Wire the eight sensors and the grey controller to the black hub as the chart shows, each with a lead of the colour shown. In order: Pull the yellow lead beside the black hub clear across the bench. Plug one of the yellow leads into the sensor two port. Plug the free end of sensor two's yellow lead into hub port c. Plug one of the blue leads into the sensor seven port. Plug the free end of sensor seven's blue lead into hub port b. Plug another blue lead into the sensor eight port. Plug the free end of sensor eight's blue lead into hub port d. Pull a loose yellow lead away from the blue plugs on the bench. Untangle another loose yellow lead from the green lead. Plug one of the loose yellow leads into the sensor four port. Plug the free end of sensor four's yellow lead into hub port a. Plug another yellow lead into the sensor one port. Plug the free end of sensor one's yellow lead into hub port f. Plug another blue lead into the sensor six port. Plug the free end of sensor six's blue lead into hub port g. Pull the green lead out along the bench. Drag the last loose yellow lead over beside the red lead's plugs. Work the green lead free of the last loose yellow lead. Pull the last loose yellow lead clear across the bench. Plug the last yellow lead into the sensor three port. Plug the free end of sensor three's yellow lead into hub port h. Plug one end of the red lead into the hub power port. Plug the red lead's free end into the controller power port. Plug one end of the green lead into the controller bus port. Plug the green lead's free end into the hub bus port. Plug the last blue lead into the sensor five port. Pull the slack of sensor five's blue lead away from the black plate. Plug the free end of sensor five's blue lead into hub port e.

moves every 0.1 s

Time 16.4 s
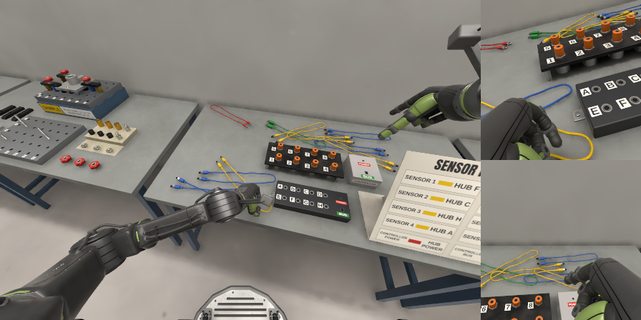C548 R586564340464588530564500577072t515488623i515606624m506544575r490540566l479539559e628564257 L514640327542591495487500401006t518469606i518437608m506457574r490459566l479461560e418612282 E500548

hold
hold
hold
L499498500
L498498500
hold
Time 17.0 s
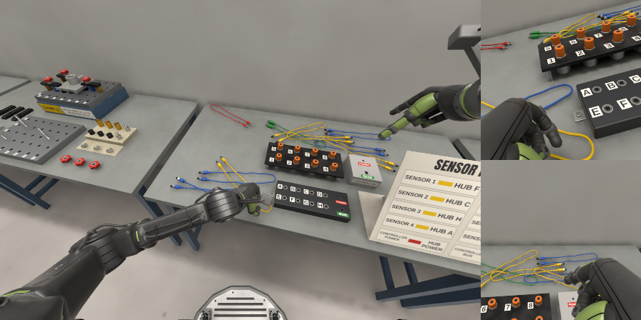C548 R587564340464588530564500577072t515488623i515606624m506544575r490540566l479539559e628564257 L514639327542591495487500401006t518469606i518437608m506457574r490459566l479461560e418611282 E500548

hold
hold
L504507499
L509516500500501500500
L512523500
L513524500
